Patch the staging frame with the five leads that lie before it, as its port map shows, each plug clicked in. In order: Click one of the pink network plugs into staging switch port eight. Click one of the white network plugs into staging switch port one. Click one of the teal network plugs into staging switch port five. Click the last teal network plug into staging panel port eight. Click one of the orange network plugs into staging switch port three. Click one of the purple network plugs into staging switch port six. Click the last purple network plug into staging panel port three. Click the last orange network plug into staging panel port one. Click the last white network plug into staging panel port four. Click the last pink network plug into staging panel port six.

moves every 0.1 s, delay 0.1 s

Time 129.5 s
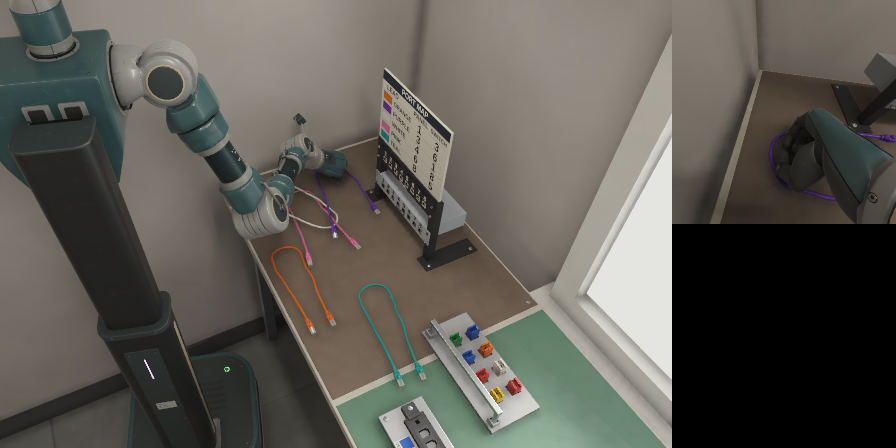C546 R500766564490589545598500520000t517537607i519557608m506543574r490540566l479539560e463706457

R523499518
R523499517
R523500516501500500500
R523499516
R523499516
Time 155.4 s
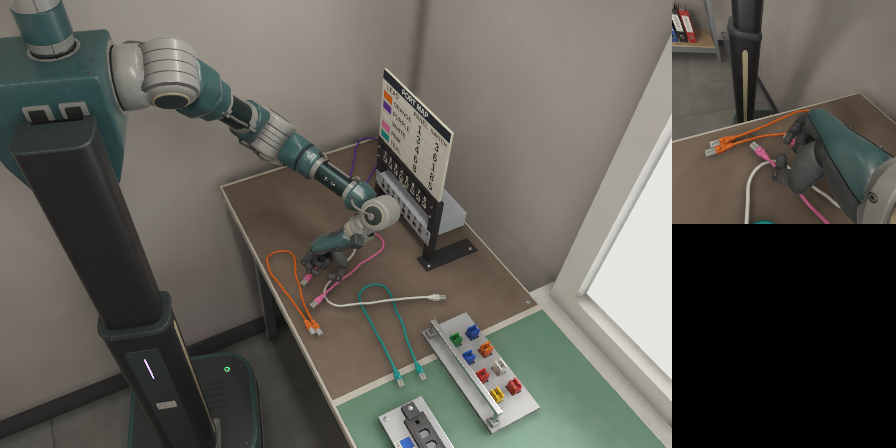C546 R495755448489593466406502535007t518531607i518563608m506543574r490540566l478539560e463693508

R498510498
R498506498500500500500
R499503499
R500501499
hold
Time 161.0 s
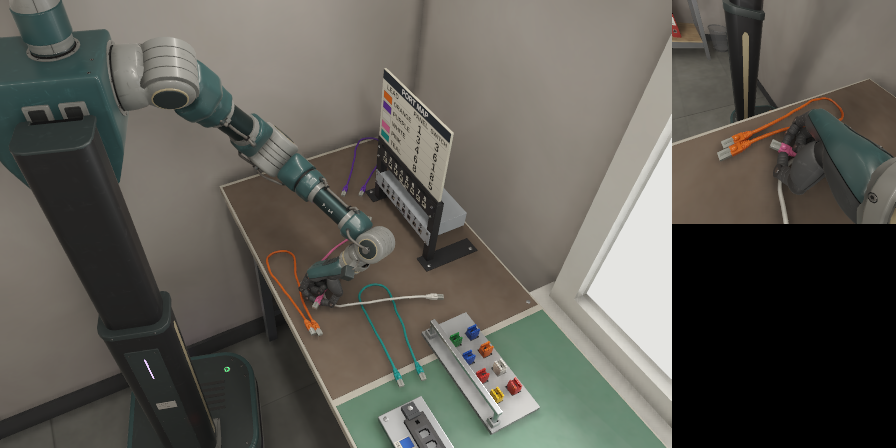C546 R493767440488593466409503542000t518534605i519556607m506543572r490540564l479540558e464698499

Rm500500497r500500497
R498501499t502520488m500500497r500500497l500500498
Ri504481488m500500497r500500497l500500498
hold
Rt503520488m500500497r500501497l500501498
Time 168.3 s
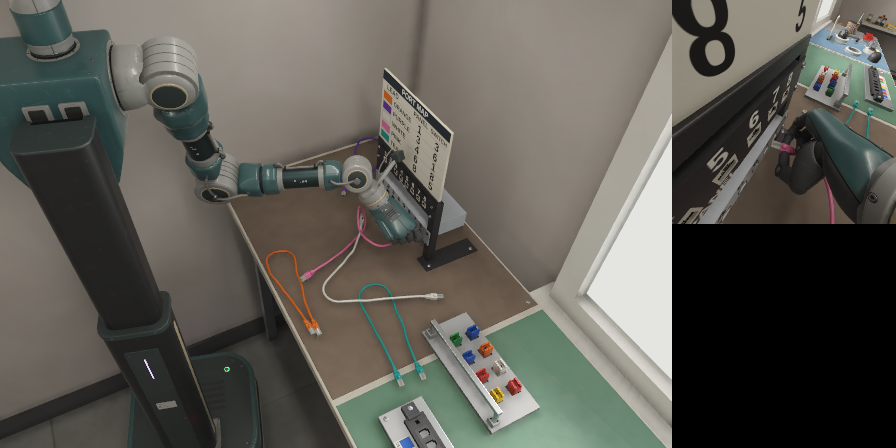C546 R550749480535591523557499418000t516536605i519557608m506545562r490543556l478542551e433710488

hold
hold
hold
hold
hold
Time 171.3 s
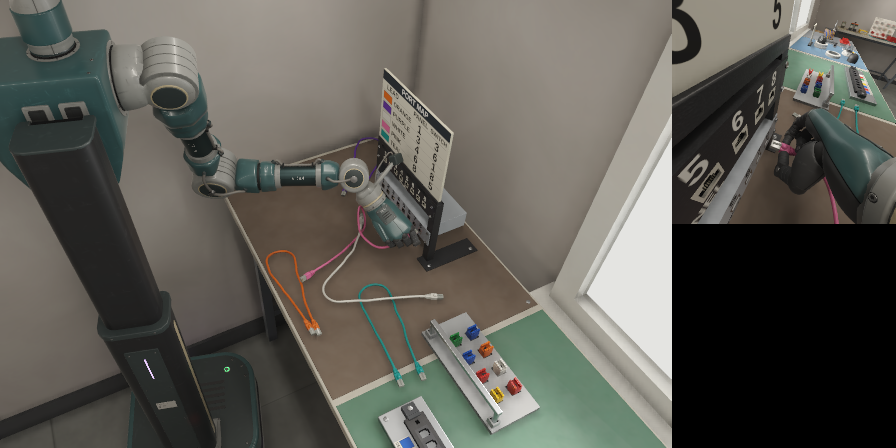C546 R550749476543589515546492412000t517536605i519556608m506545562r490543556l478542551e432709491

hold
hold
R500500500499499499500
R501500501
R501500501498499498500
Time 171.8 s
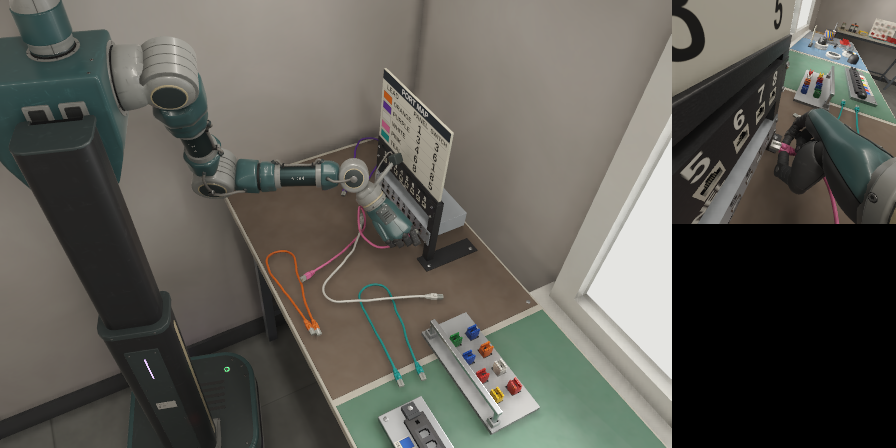C546 R550750477544589514547491412000t517536606i519556608m507545562r490543556l478542551e432709491

R502500501497499498500
hold
R501499500499500499500
R501500499
R501501499
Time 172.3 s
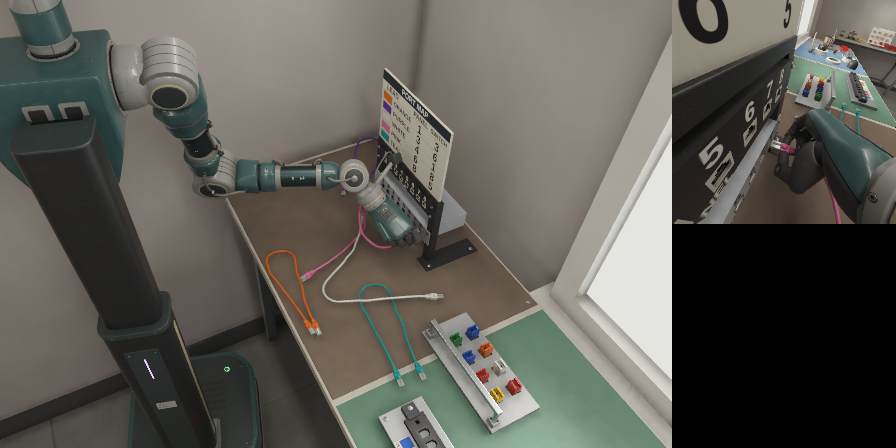C546 R551750477546588512547487413000t517536606i519556608m506545562r490543556l478542551e432709491

R501501498
R500501498
R500500498500501500500
R500499499499503501500
R500498500499504500500
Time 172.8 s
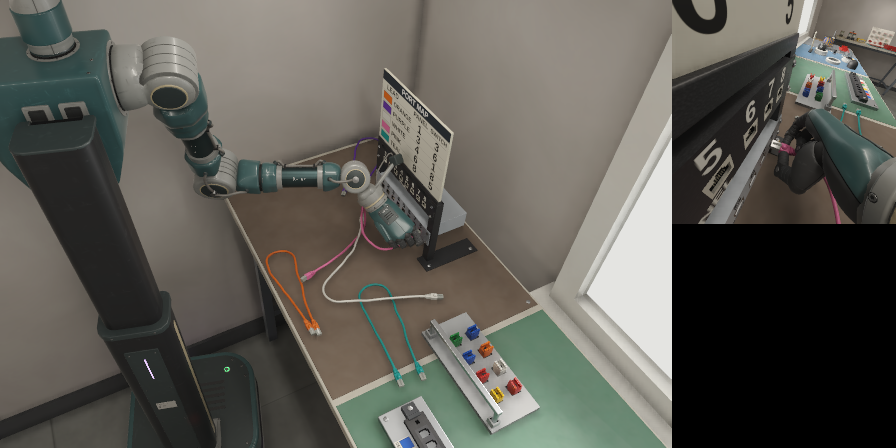C546 R552750477545588511546487412000t517536606i519556608m506545562r490543556l478542551e433709492

R500498501500504498500
R499498501501504497500
R499497501501505496500
R500497502501504496500
R501497502
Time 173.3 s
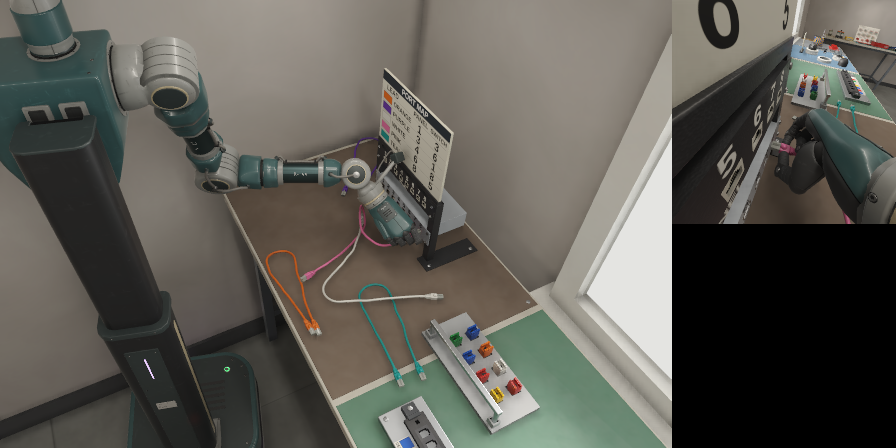C546 R552750477550586508539486409000t517536606i519556608m507545562r490543556l478542551e433708494

R502497502501500498500
R502497501501500497500
R503498501501500497500
R504497502501499497500
R505497502502499497500
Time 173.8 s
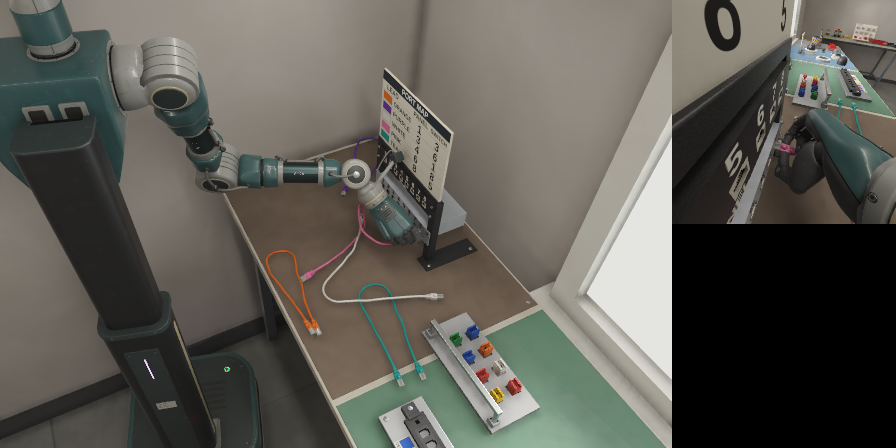C546 R553750478553584509538486408000t516536606i519556608m507545562r490543556l478542551e433708495

R499500499500500500500
R498498499499500500500
hold
hold
hold
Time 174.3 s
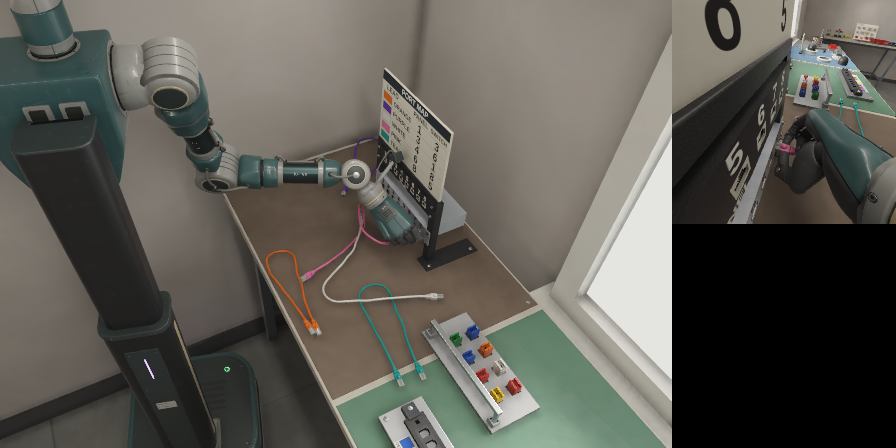C546 R553750478554584509538486409000t517536606i519556608m507545562r490543556l478542551e433708494

hold
R500498501501500499500
R502498502
R504498502
R505498503t506520489i505479483
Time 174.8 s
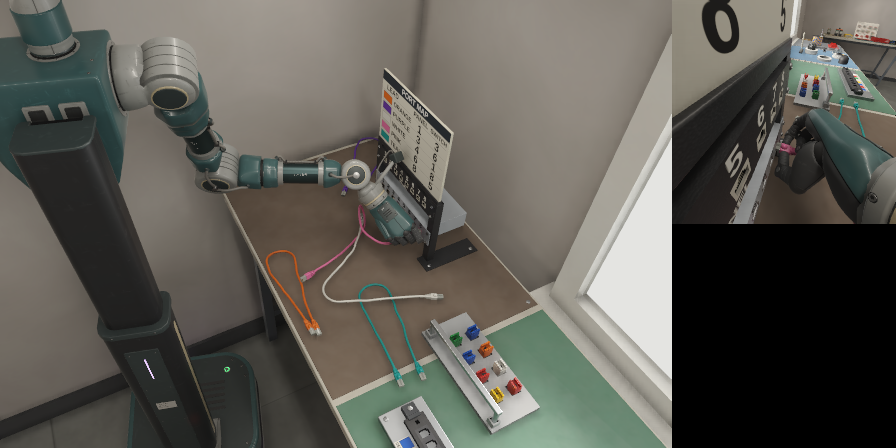C546 R554750478554584510538487408000t516536606i519557608m507545562r490543556l478542551e433708494

R506498503
R507498504
R507498504t504520488i505480486
R508498505
hold
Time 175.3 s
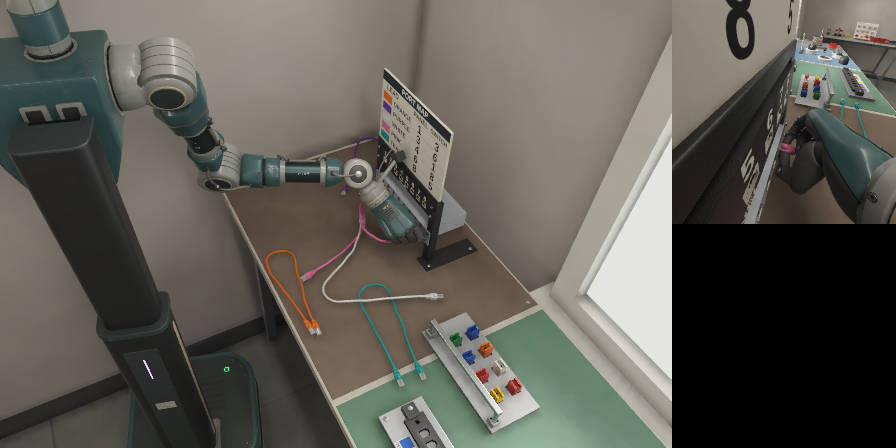C546 R555749479554584510538487408000t515536605i518557608m507545562r490543556l478542551e435708495

R507499504500499499500
hold
hold
hold
hold
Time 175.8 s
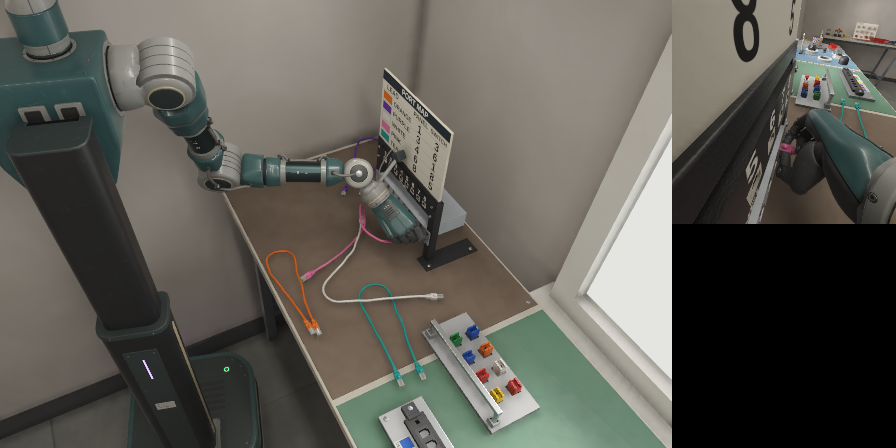C546 R555749479554583510537486408000t515536605i518557608m507545562r490543556l478542551e435708495

hold
hold
R504499502
R501499501
R498499499
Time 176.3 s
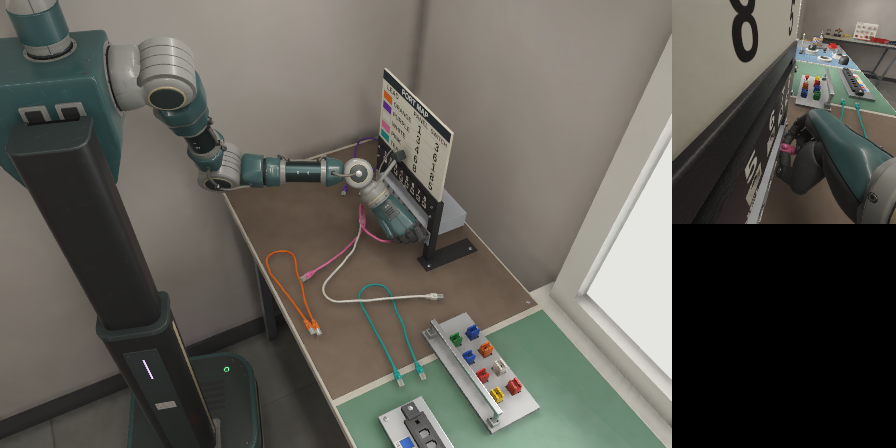C546 R555749479554583510538486408000t515536605i518556608m507545562r490543556l478542551e435708495

R496499498
hold
R497499499
hold
hold
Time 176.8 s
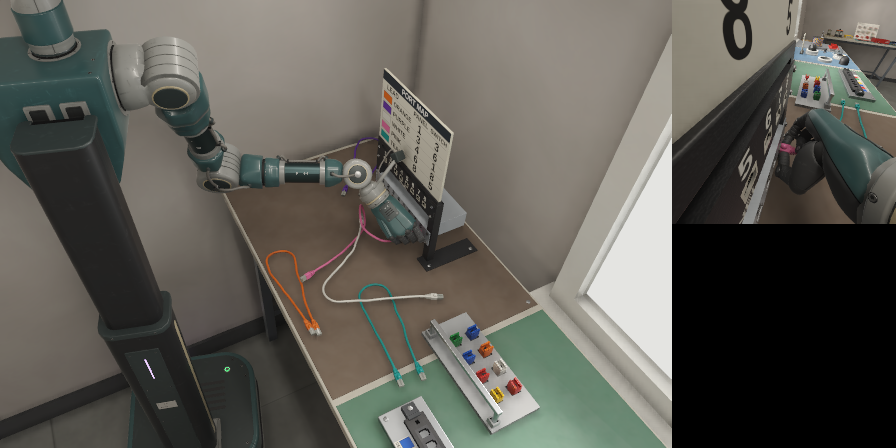C546 R555749479554583510538486409000t516536606i518556608m507545562r490543556l478542551e434708495

hold
hold
hold
hold
R499499499500500500500
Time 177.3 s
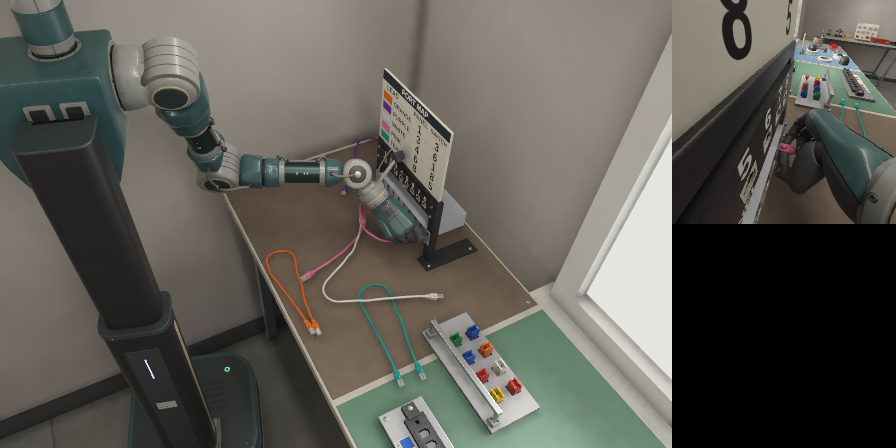C546 R555749479554583510538486409000t516536606i518556608m507545562r490543556l478542551e433708495

hold
hold
hold
R499499499500500500500
hold
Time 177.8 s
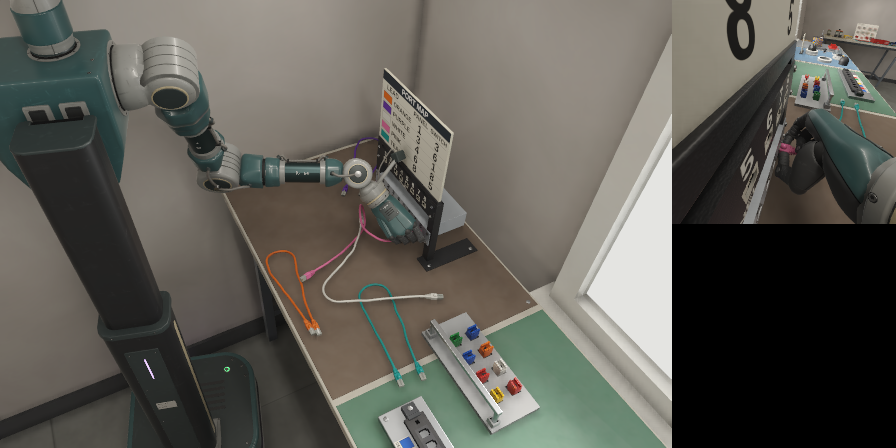C546 R555749479554584510538486409000t516536606i518556608m507545562r490543556l478542551e434708495

hold
hold
Rt504521487
Rt504518489i504482488m500499502r500500501l501499501
Rt503509495i502492494m500499505r500498504l501498503
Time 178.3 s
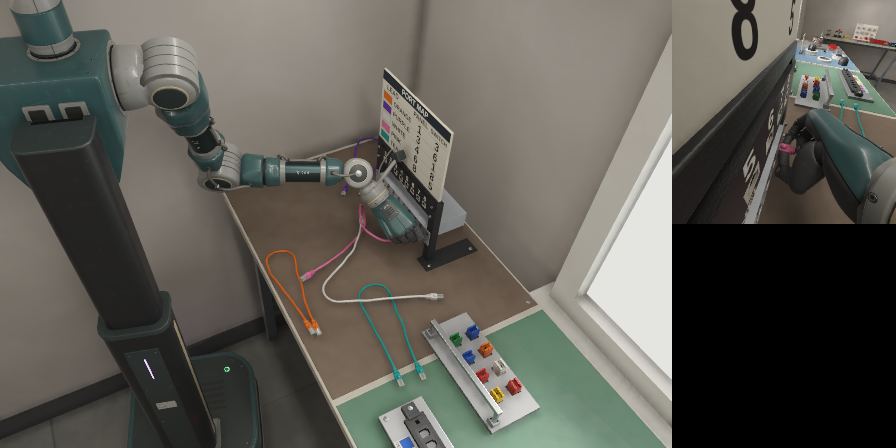C546 R555749479553584509538486408000t516536606i518556608m507545562r490543556l478542551e434708495

Rt502499500i500503499m500500508r500498508l501499505
Rt501495501i499506500m500501507r500498508l501498507
Rt501495501i499506500m500500504r500499507
Ri499505500m500500504
Ri500501500m499500504r500500504l500500501
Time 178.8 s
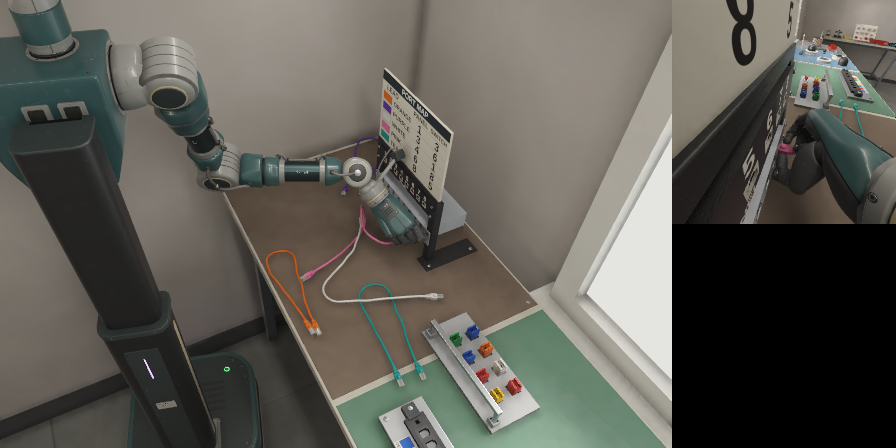C546 R554749479554584509538486409008t517530607i518563608m507544570r490540565l479539559e434708495

Rt500501500m499500505r500501503
R497497497501499499500m499500506
R493489495m500500506
R491486485502502499500m500500504
R491489473503506500500m500500499r500500499
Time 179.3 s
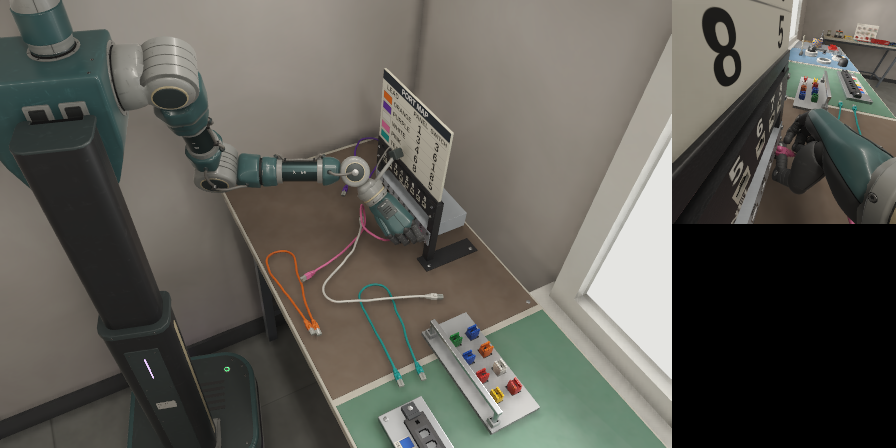C546 R553746478554583510538486409008t517531607i518564608m506543577r490540568l479539559e432708495

R497499460504509501500
R506510452506512502500r500500498
R513516449507514502500m500500498r500500499
R514517451506514502500
R511519460505511501500
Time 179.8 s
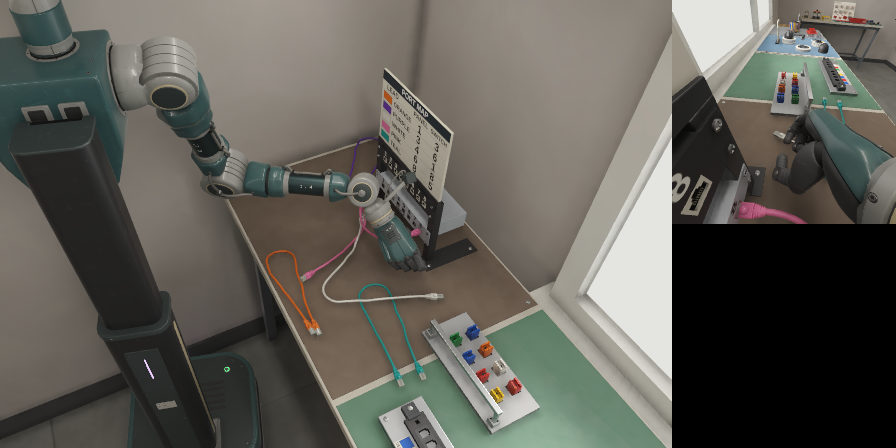C546 R555749456555583508520496402007t517531607i518563608m506544575r490540566l479539559e438709491

R507523473503507501500
R503522487502504500500
R501517495
R500510500
R500506500
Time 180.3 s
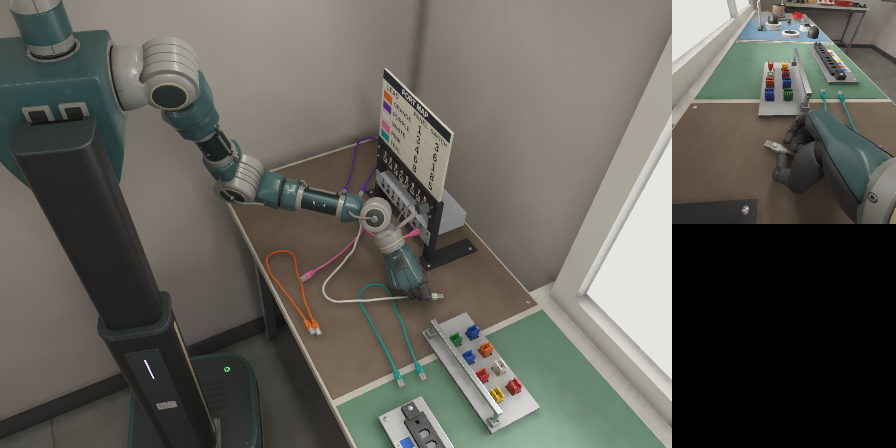C546 R558759446555583507511501401007t517531607i518563608m506543574r490540566l479539559e446709486

R500503500
hold
R499500500
hold
hold
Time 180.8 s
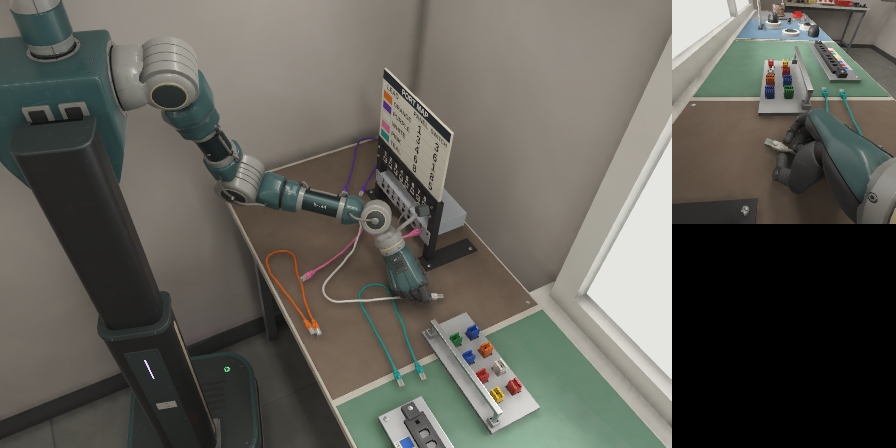C546 R559760446555583506511501401007t517531607i518563608m506543574r490540566l479539559e447709486

hold
hold
hold
hold
hold
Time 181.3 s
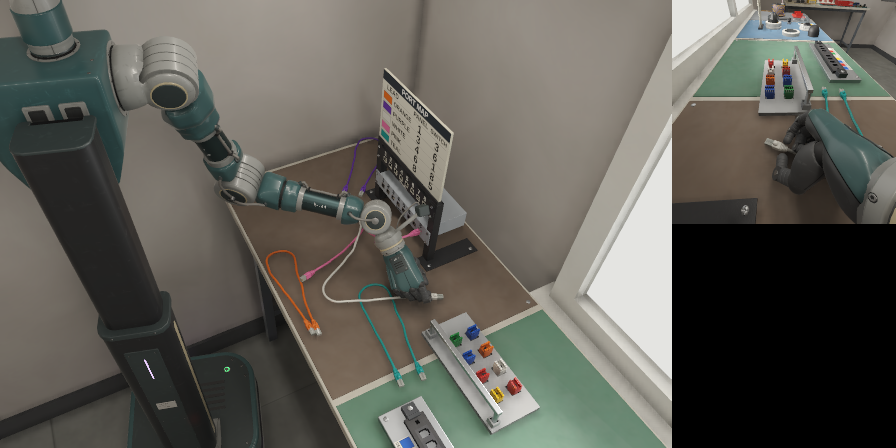C546 R559760446555583506511501401007t517531607i518563608m506543574r490540566l479539559e447709486

hold
hold
hold
hold
R501500498499500500500
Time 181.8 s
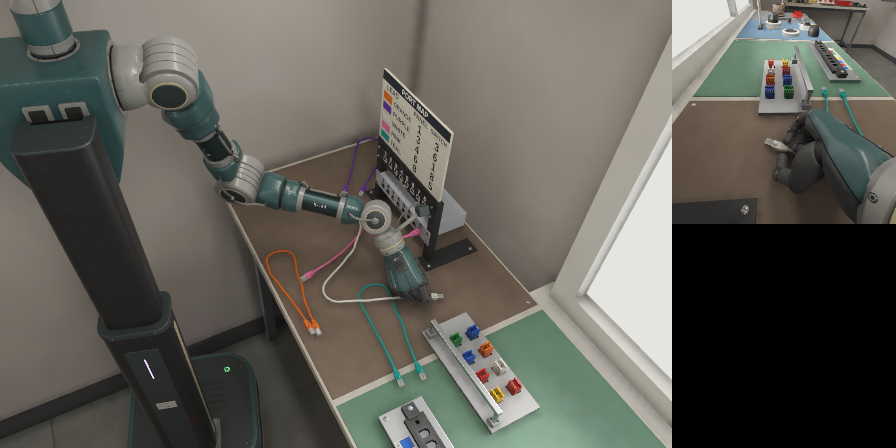C546 R559760446555583506511501401007t517531607i518563608m506543574r490540566l479539559e447709486

R503501497
R504501497499501500500
R503502497
R503501496500501501500
R503501496500501501500
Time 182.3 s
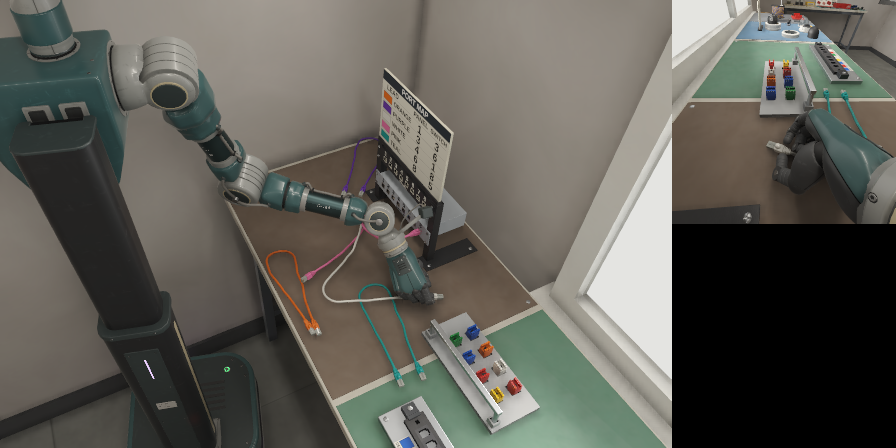C546 R561761445555584505510500400007t517531607i518563608m506543574r490540566l479539559e449709485

R502502497499501500500
R501503498
R501504499500501500500
R501504499
R500505499
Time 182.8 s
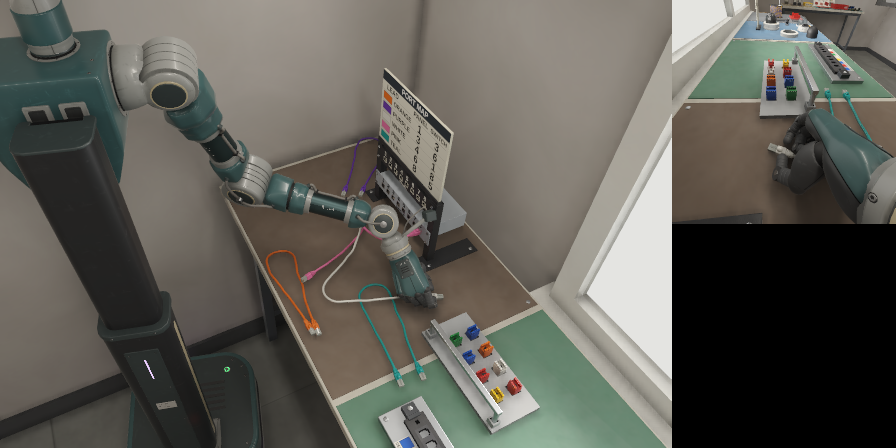C546 R562763444554584504508499400007t517531607i518563608m506543574r490540566l479539559e452708484

R500505499
R500504499
R500504499
R499505500
R498505500
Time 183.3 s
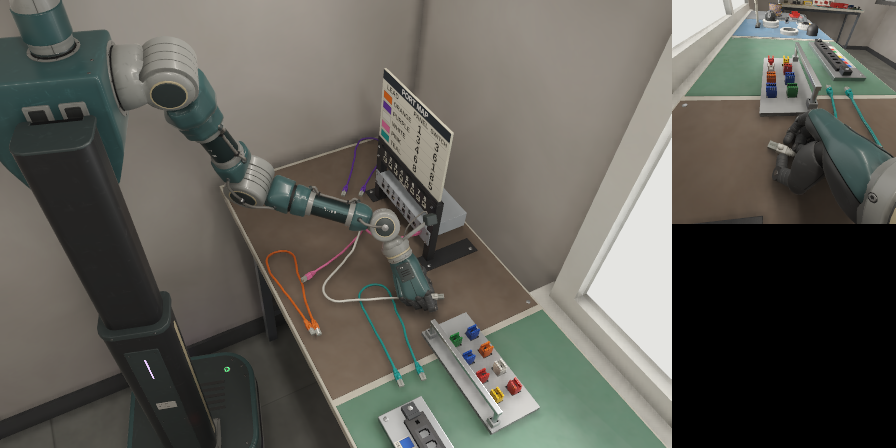C546 R563765443554584504508499400007t517531607i518563608m506543574r490540566l479539559e453708483

R499499500
hold
hold
hold
hold
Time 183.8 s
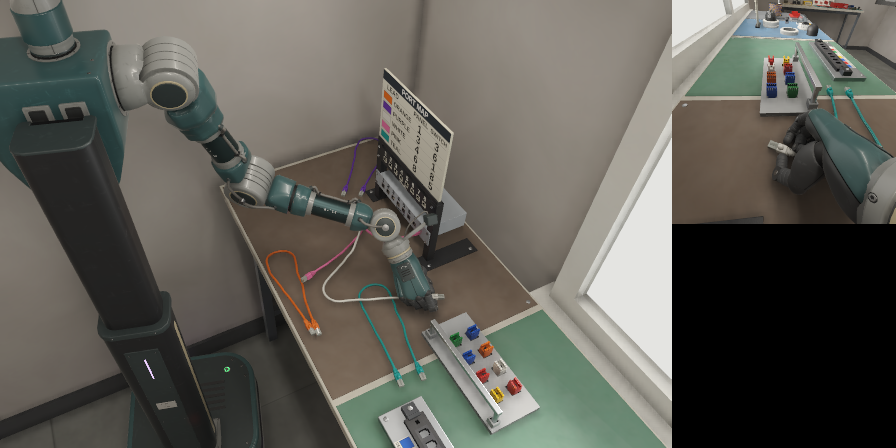C546 R563765443554584504508499400007t517531607i518563608m506543574r490540566l479539559e453708483

Ri499500500
hold
hold
hold
hold
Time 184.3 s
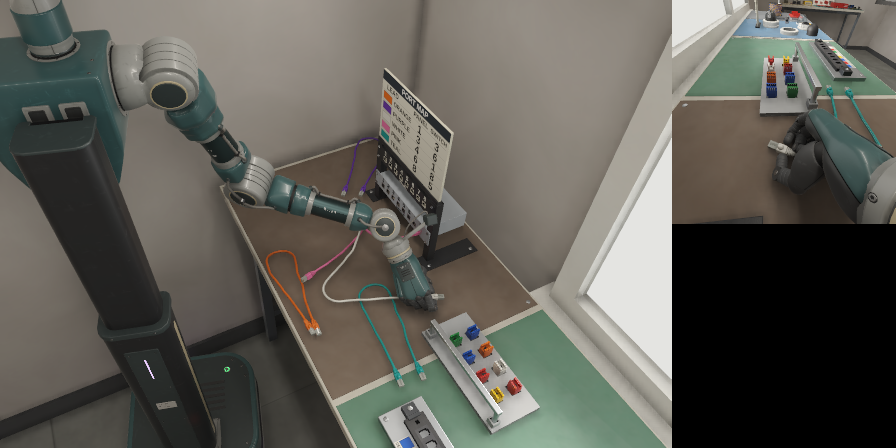C546 R563765443554584504508499400007t517531607i518563608m506543574r490540566l479539559e453708483

Rt500502500i500498500
R498500500t500505500i501495500
hold
Ri500495500
Rt500501498i500497498
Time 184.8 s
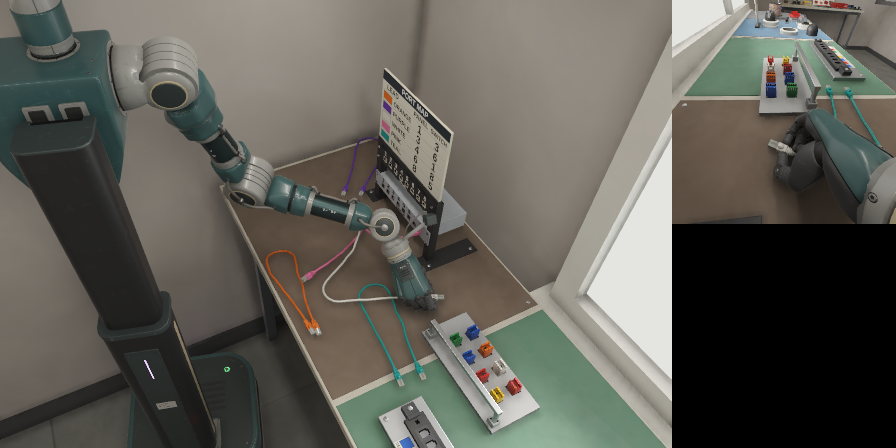C546 R562765443554584504508499400002t518534607i518560608m506543574r490540566l479539559e452708483

Rt501510494i502489494m500500498r500500497l500500498
R500500500t502518488i504482488m500500497
R500500500t502520487i504481487m500500497r500500497l501500497
Rt502517490i503483490m500500497r500500497
Rt501512493i502487493m500500497r500500497l501501498
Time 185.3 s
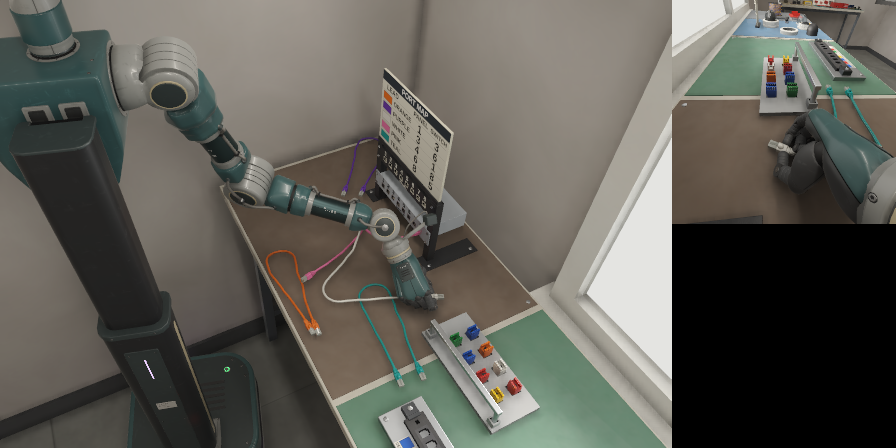C546 R563765444554584504508499400001t518535606i519559608m506543571r490540563l479539557e453708483

Rm500500497r500500497l500501498
Rm500500497r500500497l500500498
R499501500t502514492i503485491m500500497l500500498
Rt502516491i503484490m500500497r500501497l500501498
Rt502518489i503482488m500500497l500501498
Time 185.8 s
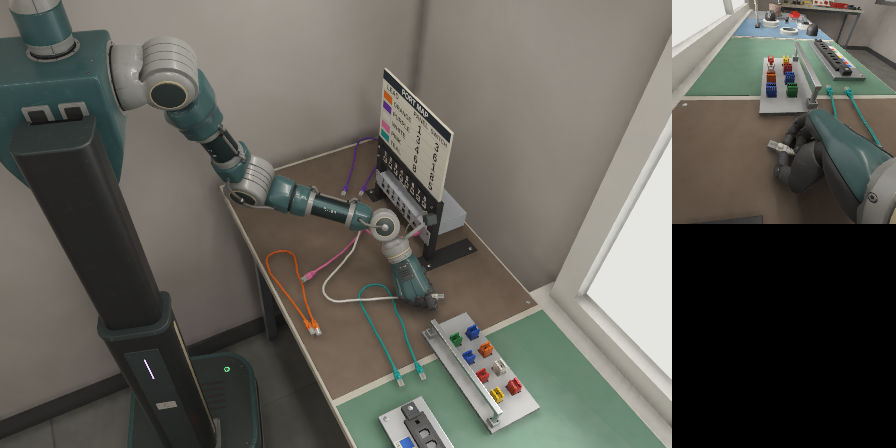C546 R563765444554584504508499400001t518535606i519558608m506543566r490540559l479540553e453708483

Rt502520487i503481487m500501498
Rr499501499l500501499
Rm500501499
Rt503520487r500501499
hold
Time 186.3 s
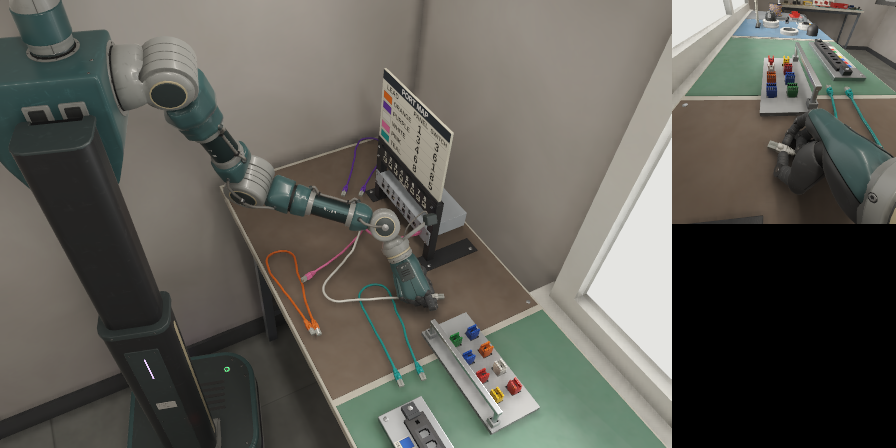C546 R563765444554584504508499400002t517535606i519558608m506545563r490542556l478542551e453708483

hold
hold
R499498500
R499494500
R500487500t503519489i504482488r499501499
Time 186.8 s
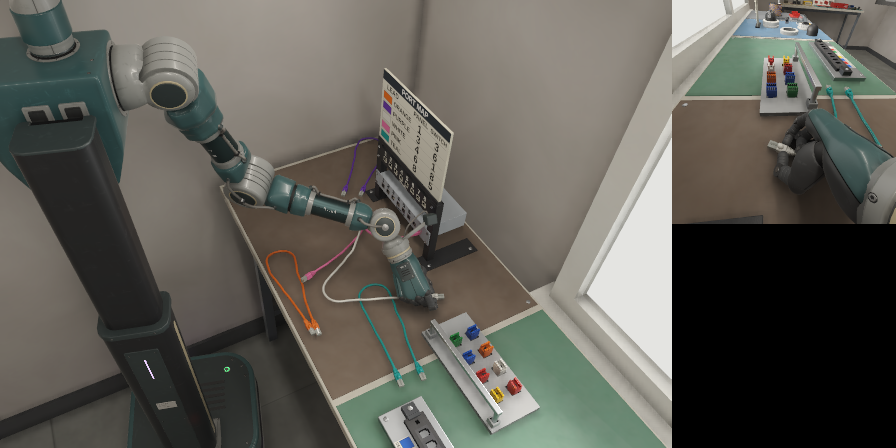C546 R563765444554584504508499400002t518535606i519559608m506545563r490542556l478542551e453708483

R499480499500500499500t502514492i503486491m500501499l500500499
R495472496500500497500t501510495i502490494l500501499
R490466492500501494500t501509495
R487461489499502492500
R486458487499502491500m500500501l500499500
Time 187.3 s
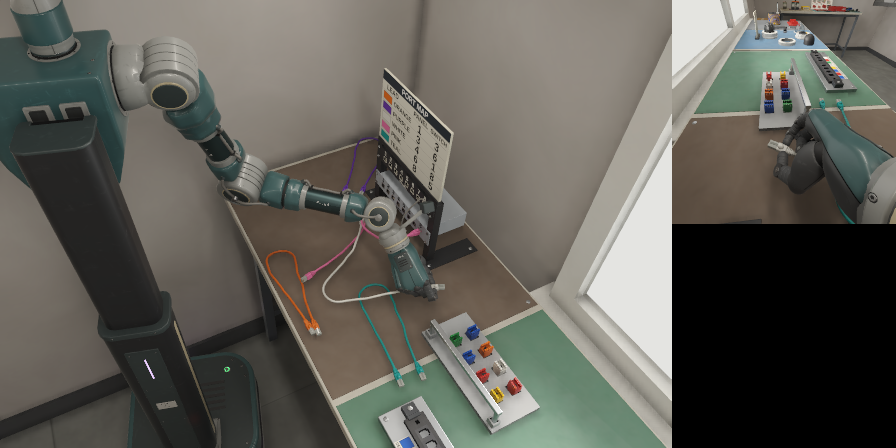C546 R559750441560580502506498400002t518535606i518558608m506546562r489543555l478543550e446709486

R485457487500502491500t501510494
R485456487500502491500t501510495
R485456487499502492500t501509495
R485456488499503492500t501512494i502489493
R485456489499505493500t501509495i502491495e494500504
